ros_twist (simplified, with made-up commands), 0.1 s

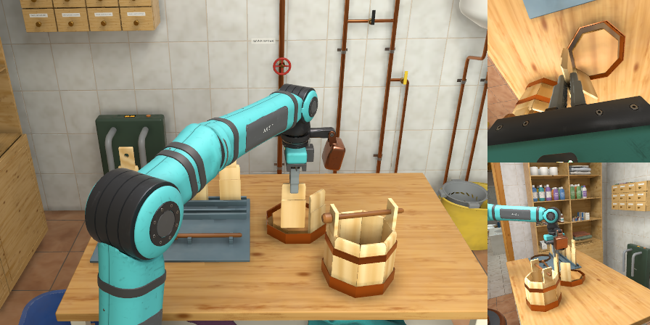R 652 -301 175, 0 0 -100, 100 7 0, 8. Camera -487 -275 829, 89 8 -46, 8 -100 -2

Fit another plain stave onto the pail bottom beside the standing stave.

twist: {linear: {x: 0.026, y: -0.042, z: -0.021}, angular: {x: 0.00, y: 0.00, z: 0.00}}
gripper: {position: 0.000}
